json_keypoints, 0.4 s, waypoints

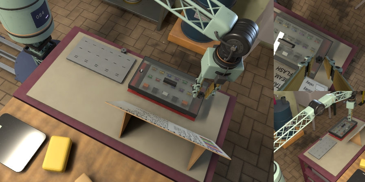R 1119 -142 970, 0 0 -100, 94 35 0, 39. Base. Camera 1022 -716 1800, -16 47 -87, 89 44 8
{"arm": {"points": [1119.4, -141.4, 1090.4, 1091.4, -151.8, 970.5, 1146.6, -131.4, 970.3]}, "base": [0.0, 0.0, 0.000]}

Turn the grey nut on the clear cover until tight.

{"arm": {"points": [1119.3, -141.0, 1090.5, 1104.2, -166.7, 970.6, 1134.1, -116.0, 970.4]}, "base": [0.1, 0.0, 0.000]}
